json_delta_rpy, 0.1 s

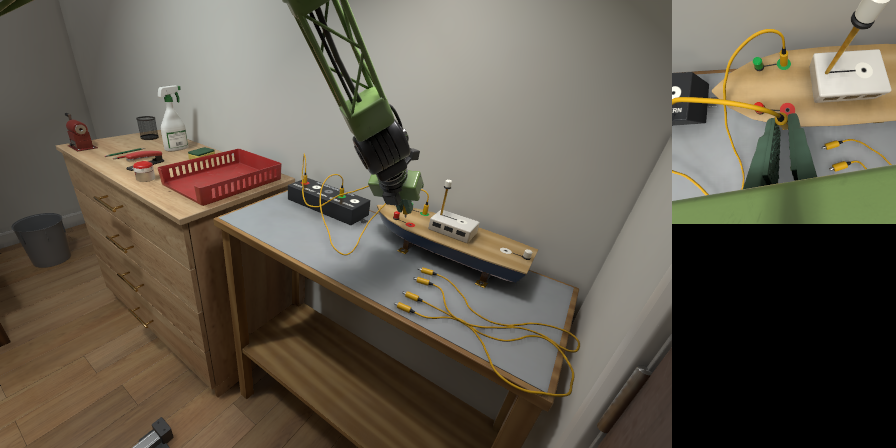R 1085 -26 974, 58 21 -79, 52 -84 15, 12. Base. Camera 549 -621 1345, 43 77 -48, 88 -46 6

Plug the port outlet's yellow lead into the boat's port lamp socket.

{"arm": {"position": {"x": 8.7, "y": 1.7, "z": -5.2}, "rotation": {"roll": 3.2, "pitch": -0.5, "yaw": -0.2}, "grip": 0.00}}
